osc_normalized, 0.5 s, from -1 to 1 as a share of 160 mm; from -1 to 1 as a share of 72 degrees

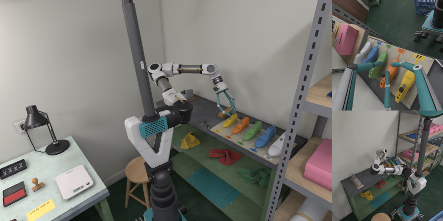R 37 -548 132, -62 -1 -79, 79 -2 -62, 28, tips 0 -25 199, 16 9 199, -16 9 200. Base. Camera -764 304 813, 78 -39 -49, -49 -87 -9

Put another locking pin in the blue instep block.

[0.221, 0.137, -0.003, -0.211, -0.040, -0.426, 0.68, 0.000, 0.000, 0.000, 0.000, 0.000, 0.000, 0.000, 0.000, 0.000, 0.000, 0.000, 0.000]
